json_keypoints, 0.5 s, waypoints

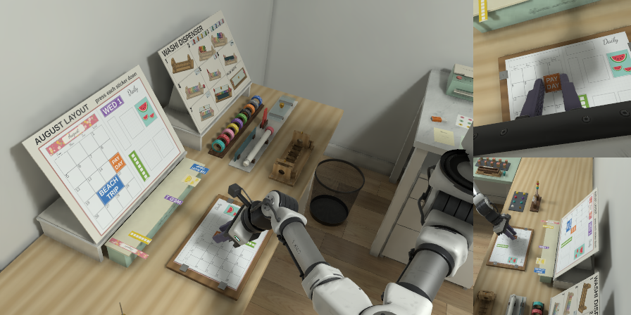R 724 -42 67, 59 -19 -78, -30 -95 0, 26. Camera 645 632 908, 6 -76 -65, -99 -14 7
{"arm": {"points": [652.7, -19.1, 160.6, 730.9, -19.8, 66.7, 716.9, -64.0, 66.8]}}

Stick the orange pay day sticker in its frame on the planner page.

{"arm": {"points": [631.0, -19.8, 140.7, 707.2, -21.4, 45.5, 694.1, -62.7, 45.6]}}
